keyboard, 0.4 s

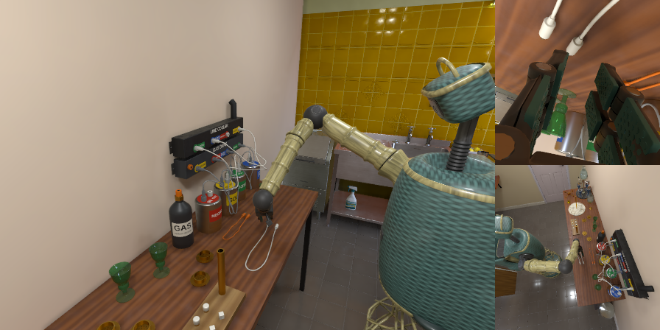R 94 699 1138, 11 74 66, -99 9 7, 30. Base. Camera 804, 0 35 94, 100 -1 0

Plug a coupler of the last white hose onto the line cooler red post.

> d8 f25 w29 i5 e8 j4
